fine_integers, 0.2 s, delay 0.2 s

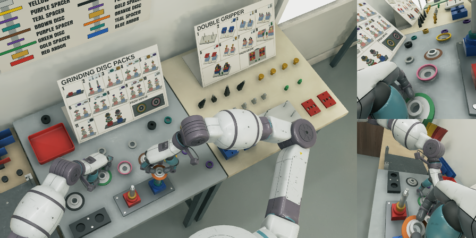R 563 -57 163, -18 3 -98, 50 86 -6, 13, tips 25 34 134, 27 79 136, 8 56 78. L 700 114 6, -16 -9 -98, -50 87 0, 26, tips 24 -26 134, 25 -90 135, 9 -54 93. Base. Camera 86 334 1676, 36 -33 -87, -50 -86 11
56265,-5704,16317,-7741,-28499,232,1285,2459,3421,13363,2674,7925,13572,847,5568,7832,70048,11375,560,7678,-28657,664,2618,2406,-2566,13363,2484,-9020,13504,860,-5428,9261,0,0,0

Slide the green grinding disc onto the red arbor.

56168,-5736,13170,-7730,-28501,224,0,2549,4717,12850,2891,6548,12870,847,5570,7822,70050,11374,260,7689,-28663,677,2638,2413,-2572,13364,2503,-9086,13433,861,-5475,9228,-2,7,1
